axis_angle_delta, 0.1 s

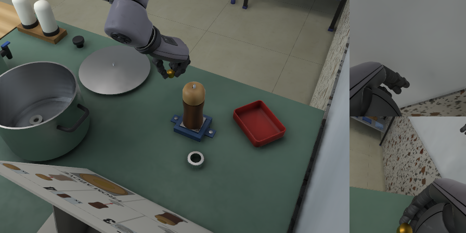R 297 -195 59, 0 0 -100, 81 59 0, 14, tips 15 32 124, 22 62 126, 5 60 125, -12 43 56, -28 40 50. L 637 -18 204, 0 0 -100, -100 0 0, 96, tips 15 12 123, 26 -105 124, 5 -106 125, -16 -106 122, -40 -102 103. Base. Camera 411 -810 644, -11 62 -78, 99 15 -2

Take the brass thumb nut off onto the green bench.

right position: -0.3 0.3 -3.4; rotation: -0.64 -0.74 -0.19 0.1; gripper: 0.0; thumb: 0.2 1.7 -0.6; index: -0.1 -1.1 -0.4; middle: 0.0 -0.6 -0.2; ring: 0.0 0.0 0.0; little: 0.0 -0.1 0.1
left position: 0.0 0.0 0.0
base: 0.0 0.0 0.0
